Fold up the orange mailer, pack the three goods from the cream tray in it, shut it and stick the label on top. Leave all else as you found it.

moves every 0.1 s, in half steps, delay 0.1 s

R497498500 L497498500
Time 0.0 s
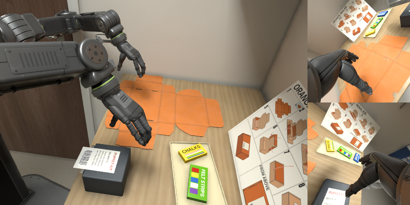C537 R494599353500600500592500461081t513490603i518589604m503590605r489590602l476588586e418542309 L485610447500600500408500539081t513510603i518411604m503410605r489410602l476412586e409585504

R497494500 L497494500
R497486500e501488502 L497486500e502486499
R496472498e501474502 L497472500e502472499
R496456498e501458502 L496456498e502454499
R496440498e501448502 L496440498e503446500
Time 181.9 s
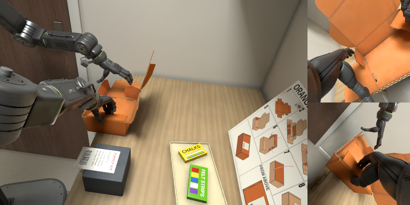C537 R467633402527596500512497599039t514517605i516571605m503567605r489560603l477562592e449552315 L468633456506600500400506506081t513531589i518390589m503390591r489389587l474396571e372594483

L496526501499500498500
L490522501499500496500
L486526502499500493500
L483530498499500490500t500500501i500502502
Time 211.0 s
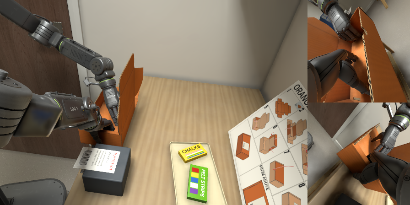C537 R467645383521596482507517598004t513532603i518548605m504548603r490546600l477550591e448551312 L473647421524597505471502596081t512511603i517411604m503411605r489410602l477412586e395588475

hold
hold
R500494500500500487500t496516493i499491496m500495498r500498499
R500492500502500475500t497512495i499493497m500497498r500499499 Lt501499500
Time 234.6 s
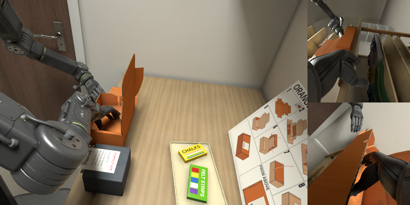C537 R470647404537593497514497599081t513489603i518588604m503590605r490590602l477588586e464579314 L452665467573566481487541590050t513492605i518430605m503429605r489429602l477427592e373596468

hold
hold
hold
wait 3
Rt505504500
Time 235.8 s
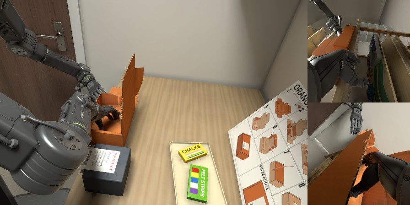C537 R470647404538593497514497599081t512489602i518588604m503590605r490590602l477588586e464579314 L453666467572567481486540590050t513492605i518430605m503429605r489429602l477427592e374596467

Rt506505501
Rt505505501 L502500499
L516498497
L533496496
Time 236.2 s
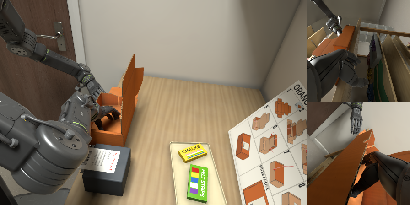C537 R470647404537593497514498599081t513489602i518588604m503590605r490590602l477588586e464578314 L453666467572567481486540590050t513492605i518430605m503429605r489429602l477427592e374596467

Rt504505501 L537478498
L528456503
L517434502
L510420499e453472531
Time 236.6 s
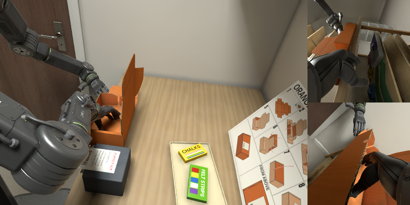C537 R470647404537593497514498599081t513489602i518588604m503590605r490590602l477588586e464578314 L458661467572567481486540591050t513492605i518430605m503429605r489429602l477428592e374595469

L509418495500502500500e457468536
Ri504487503 L508420491500506500500
Rt504505501 L505426488500510503500
L507428486499512506500
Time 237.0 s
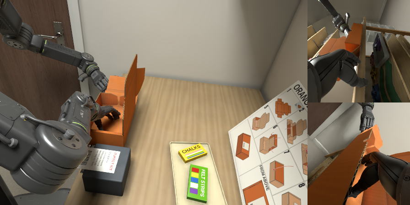C537 R470647404538593497514498599081t512489602i517588604m503590605r490590602l477588586e464579314 L459648467571567480488539591050t513492605i518430605m503429605r490429602l477428592e368590474

L510428484499516508500r499499500
L515426477499520508500r499499500
L521426472499524508500
L524424469501524510500
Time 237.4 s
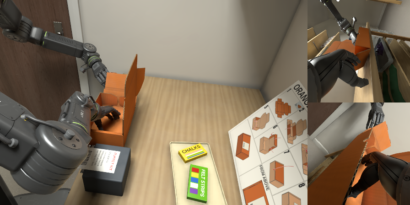C537 R470647404538593497514498599081t512489602i517588604m503590605r490590602l477588586e464579314 L461637463566570474495539592050t513492605i518430605m504430605r489429602l477428592e368585480

L526424468499526511500e535466539
L524426467499526511500
L525438455496530511500
L528456443495534509500
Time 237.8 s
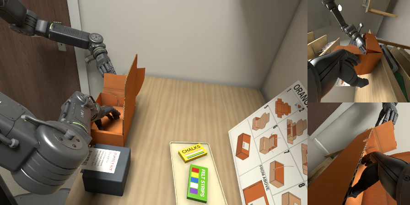C537 R470647404537593497514498599081t512489602i517588604m503590605r490590602l477588586e464579314 L464626458557574465506539592050t513492605i518430605m504430605r489429602l477428592e374580485

L530472433492538509500e577504498
L531480427491538508500e584500498
L523486444492530506500e568494500
Lm499499501
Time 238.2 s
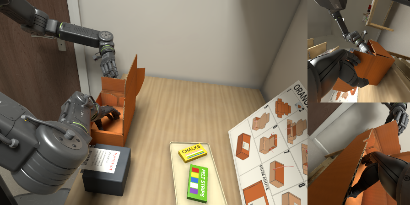C537 R470647404537593497514498599081t513489602i518588604m503590605r490590602l477588586e464579314 L469622447545574451522544587050t513492605i518430605m504430605r489429602l477428592e386580485

L506496485
Ri504487503 L501498494
hold
Li500498500m501500499
hold
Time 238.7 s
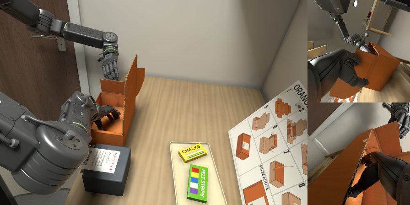C537 R470647404537593497514498599081t513489602i518588604m503590605r490590602l477588586e464579314 L469621446543574449524545586049t513492605i518431605m504430605r489429602l477428592e388580485

Li500497500
hold
hold
Li500496500
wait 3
Li500496499
hold
hold
L509504474503498500500i500496500
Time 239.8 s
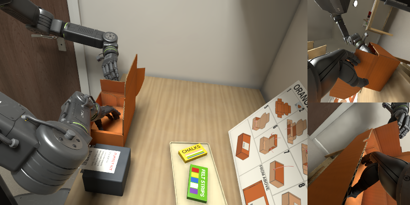C537 R470647404537593497514498599081t513489602i518588604m503590605r490590602l477588586e464579314 L469622446543574449524545586050t513492605i518429605m504429605r489429602l477428592e388580485

L517508452506498501500
L522518440507500499500
L521528444507506499500i500497501
L512536458506514498500
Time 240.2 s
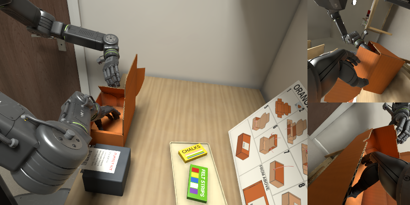C537 R470647404538593497515498599081t513489602i518588604m503590605r490590602l477588586e464579314 L472624439543576451525542587051t513492605i517428605m504429605r489429602l477428592e391583483

L503540472504518499500e538508484
L499534490508514504500i500499500e527498495
L497524500514504507500e514490507
L490524498523494512500i501501500e499488514
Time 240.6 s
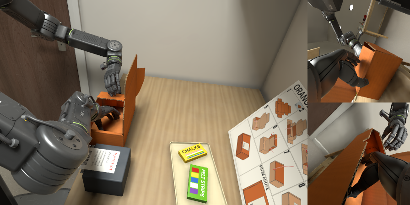C537 R470647404537593497515498599081t513489602i518588604m503590605r490590602l477588586e464579314 L473629436538578451531540586052t513492605i517425605m504429605r489429602l477428592e395583481

L484526487531488516500i501503500
L486524480537484516500i501505500
L492518481537484513500i501504500
L499510483537484510500i501504500
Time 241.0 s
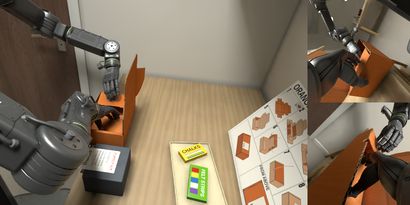C537 R470647404537593497515498599081t513489602i518588604m503590605r490590602l477588586e464579314 L470634434534588468521526594051t513492605i517429605m504429605r489429602l477428592e394581484

L503508487538486508500
L504506489536488509500i501502500
L505504491532490510500
L505506493530490511500
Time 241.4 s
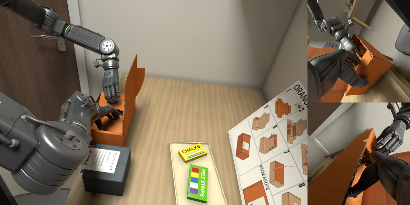C537 R470647404537593497515498599081t513489602i518588604m503590605r490590602l477588586e464579314 L471635433531594489514507599050t513492605i518430605m504429605r489429602l477428592e396579485

L505506493527490511500
L505506496522492508500
hold
Li499500501
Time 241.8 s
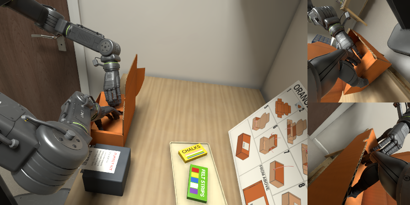C537 R470647404537593497515498599081t513489602i518588604m503590605r490590602l477588586e464579314 L471636433527596502509495599050t513492605i519430605m504429605r489429602l477428592e399578485

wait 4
Li500501499
hold
hold
hold
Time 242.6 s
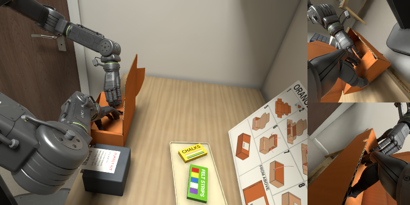C537 R470647404537593497515498599081t513489602i518588604m503590605r490590602l477588586e464579314 L471636433526596503509495599050t513492605i518429605m504429605r489429602l477428592e399578485

L499500498
hold
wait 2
L500502500i500503500r500501500
L503510500498502501500t500495500i500506500m500505500r500505500l500504500
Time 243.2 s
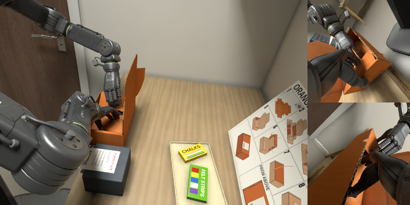C537 R470647404537593497515498599081t513489602i518588604m503590605r490590602l477588586e464579314 L471636433527596503509495599050t513492605i517429605m504429605r489429602l477428592e399578485

L507518502497502500500
L508524504496502498500r500505500l500504500
L509528505t500499500i500501500m500499500r500505500l500504500
L509528505496500498500t500493499i500503500m500501500
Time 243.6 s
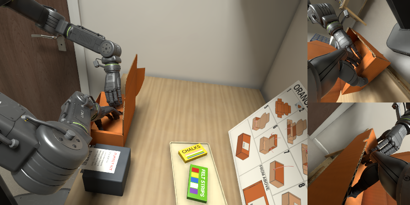C537 R470647404537593497515498599081t513489602i518588604m503590605r490590602l477588586e464579314 L472638434527596501510497599043t513489605i518432605m504434605r489434602l477432592e399579484

L511530504
L511530504496502498500t500493499i500505500m500503500r500502500l500503500
L508528504t500494500i500505500m500503500r500503500l500503500
L507522502497502500500t500493500i500506500m500503500l500503500
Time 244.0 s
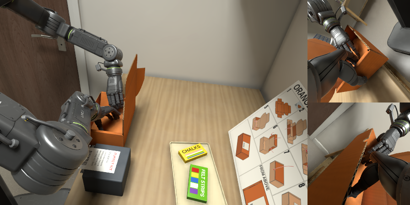C537 R470647404537593497515498599081t513489602i518588604m503590605r490590602l477588586e464579314 L474643435527596498510499599037t513484604i518434605m504435605r489437602l477436592e400581482

Lt500492499i500506500m500503500r500503500l500503500
Lt501491498i500506499m500504499r500503500l500503500
Lt501489498i500506499m500504499r500503500l500503500
Lt501489498r500503500l500503500
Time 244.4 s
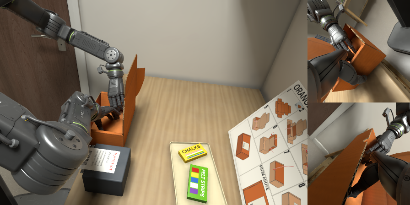C537 R470647404537593497515498599081t513489602i518588604m503590605r490590602l477588586e464579314 L474645435527596497511500599030t513482604i518439605m504439604r489441602l477439592e401582481

Lt500493499i500503500m500501500
Lt500496499i500501500
L500500500t501486497i499506499m500502500
L501500504t501483496i499507499m500503500
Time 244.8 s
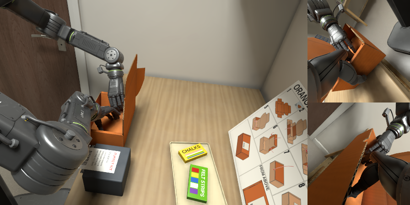C537 R470647404537593497515498599081t513489602i518588604m503590605r490590602l477588586e464579314 L474645435527596497511500599028t513481604i518440605m504441604r489443602l477442592e401582481

L501500510t502481495i499508498m500504499r500501500l500501500
L502500512t502481495i500509498m500505499r500502500l500502500
L502500514t502482495i500511498m500506499r501504499
L502500514t502483495i500513497m500507498r501505498l500502500
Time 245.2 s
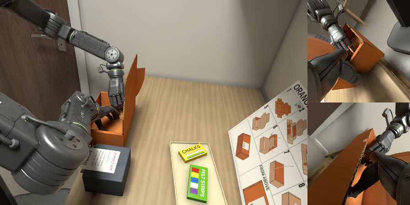C537 R470647404537593497515498599081t513489602i518588604m503590605r490590602l477588586e464579314 L475645436527596497511500599023t513476603i518440605m504441605r489443603l477443592e401582481

L502500514t502482494i500515496m500509497r501506498
L502498512i499516496
Lt502482494i499517496m500510497
L501496507t502482493i499517495m500511497l500502500
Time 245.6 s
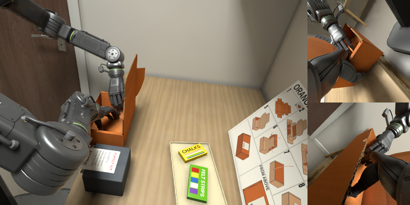C537 R470647404537593497515498599081t513490602i518588604m503590605r490590602l477588586e464579314 L475645437527596497512500599015t513471603i517443605m504444604r490445602l477444592e401582481

Ri503487503 Lt502481492i500516495r500505499l500503500
Lt502481492i500515495m500509497r500505499l500504500
Lt502480491i500513495m500506498r500502500
Li499511496m500505499r500501500l499503500
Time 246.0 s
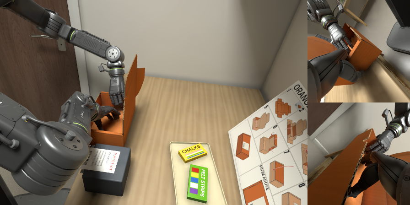C537 R470647404537593497514497599081t513490602i518587605m503590605r490590602l477588586e464579314 L475645438527596497511500599005t513467602i518450603m503450603r490449601l477448592e401581482

Lt501485494i499509497m500504499
Li499510497m500505499l500502500
Lr500502500l500502500
Lt502484493i499511496m501506498l500502500
L500496500
L500494500t502481492i500512496m501507498r500502499l500503499
Lt502478490i500513495m500507497r500503499l501503499
Ri502488503 Lt503475488i500515494m500508497
Lt503474486i499515493m500509496
Lt503473486i499517493m500510496r500503499
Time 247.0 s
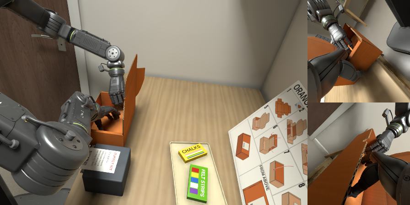C537 R469647404537593497514497599081t512490602i518587605m503590605r490590602l477588586e464579314 L475644438527596497511500599004t514467603i519451604m504451604r489450602l477451592e401581482

hold
Lr501504499
L498496501499498496500t501476488i493514494m501508496r501503499
L500494500497498484500t499481492i492511495m501506497r500502500l499501500
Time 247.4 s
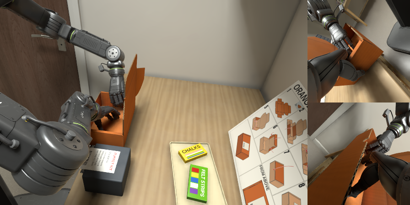C537 R469647404537593497514498599081t512490602i518587605m503590605r490590602l477588586e464579314 L475644438528596497511500599004t515468604i523452605m503452604r490451601l477452592e400581482

L503492500497500471500t498485494i494509496m500505497r500501500
L504488499497500459500t499488496i498507497m500505498l500501500
L507488499496500454500t499490497i500506498r500502499
L507486499495500450500t499492497i499505498m500505498l501502499
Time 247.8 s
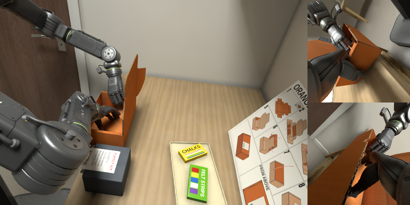C537 R470647404537593497514498599081t512490602i516587605m503590605r490590602l477588586e464579314 L476644438544590496511500599005t514469604i518452605m504451605r490450602l477451592e395582483

L507486496493500451500i499504499
Ri505489502 L509488498495498450500t498493498m500504498l501501500
L509490498496498454500i500503499
L506502501496498467500t497493498
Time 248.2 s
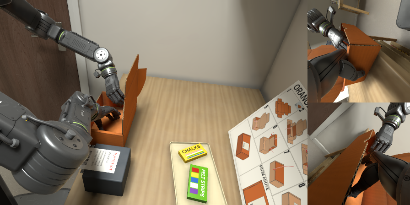C537 R470647404538593497515498599081t512490602i516587605m503590605r490590602l477588586e464579314 L478642438565575493511500599006t515470604i517452605m504451605r489451602l478451592e387583483

R499514493498498501500 L503512500l499501500
L503522500e497510490
Ri506488503 L502526499
L503524500t499494498l500502499
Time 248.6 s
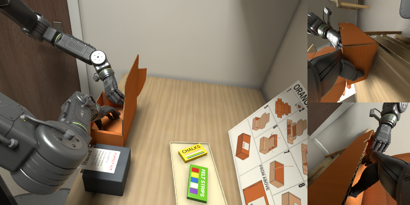C537 R470647404538593497514498599081t512491602i517587605m503590605r490590602l477588586e464578314 L478642437571570492510500599006t512470604i517452605m504452604r489451602l477451592e385585482

Lt501492497m500501500r501500500
hold
hold
hold
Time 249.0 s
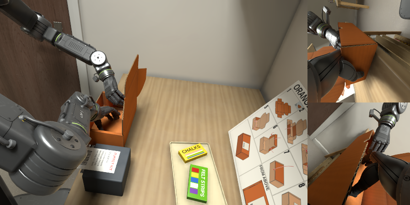C537 R470646404538593497514497599081t512492603i518586605m503590605r490590602l477588586e464578314 L478643437570571493510500599006t511470604i517452605m504451605r490451602l476452592e386585482

hold
hold
L503518500
hold
hold
L503518500499502496500
hold
hold
Ri504489502
R500516497
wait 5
L503514500t501496499i500501500m500501500l500501500
L503508500t500499500i500501500m500501500l500501500
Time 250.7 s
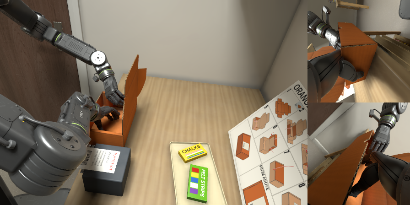C537 R469646404538593497514497599081t512492603i518586605m503590605r490590602l477588586e464579314 L478643437570571493510499599006t511470604i517452605m504451605r490451602l476452592e386584482

L503504500t500501500i500499500m500499500r500499500l500499500
L503496500499502498500t500502500i500498500m500498500r500498500l500498500
L500478500499502506500t500502500i500497500m500497500r500497500
L496456501501502517500t500503500i500497500m500497500r500496500l500497500
L493438501503504526500t501508500i500492500m500492500r500492500l500492500
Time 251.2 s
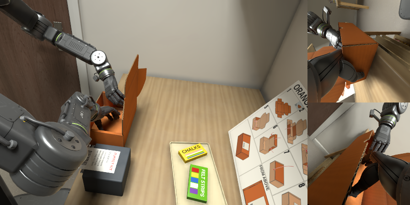C537 R470646404537593498514497599081t512491602i518585605m503590605r490590602l477588586e464579313 L478641438569572493511500599011t511472604i517449605m504449605r490448602l476450592e386583483

L490430501503504531500t501513500i500487500m500487500r500488500l500486500
L490430501504504533500t501515500i500485500m500486500r500490501l500483500
L491432502503502534500m500490500r499490500l501488500
L495446507497494537500l501493499
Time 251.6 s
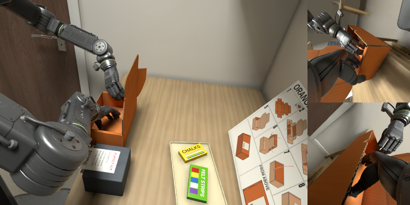C537 R470646404537593498514497599081t512491602i518585605m503590605r490590602l477588586e464578313 L477631438557582493513500599038t512486604i517435605m504435605r490437602l476434592e390576488

L501464510491484539500
L506476513486476540500r500498500
L507484515484472540500l500499500
L508484516482472541500
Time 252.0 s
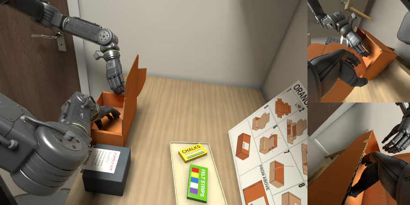C537 R470646404537593498514497599081t512491602i518585605m503590605r490590602l477588586e464578313 L476625439539592493504506600045t512490604i517432605m504432605r489432602l477430591e394574489

L508486516482472541500
Ri503490502 L510486518482472541500
L508486516484470540500
L508486516484470540500
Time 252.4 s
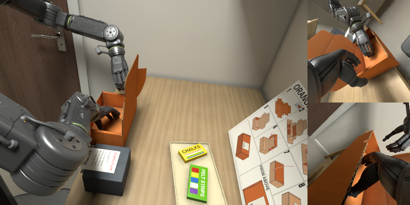C537 R470646404537593498514497599081t512491602i518585605m503590605r490590602l477588586e464579313 L477623442519597488486515598045t512490604i517432605m504432605r490431602l477429592e398574488

L508486516484470540500
L510486518484472540500
L510486518484472540500
L510486518484472540500
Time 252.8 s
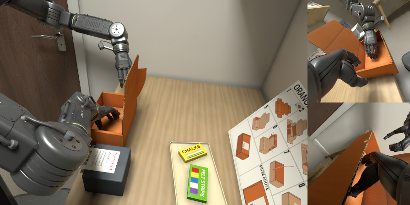C537 R470646404537593498514497599081t512491602i518585605m503590605r490590602l477588586e464578313 L478621445500598481467518593045t512490604i517432605m504432605r490431602l477429592e401573488

L508488516484470540500e523490499
L508488519484470540500
L510488518484470540500
L514490517481468537500
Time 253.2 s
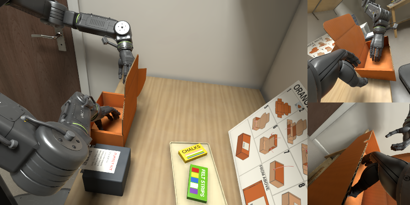C537 R470646404537593498514497599081t512491602i518585605m503590605r490590602l477588586e464578313 L478618447483594470449517584045t512490604i517432605m504432605r490431602l477429592e404572488

L519492513479466534500
L523494512479464531500
L525494511479462528500
L525494511479462528500
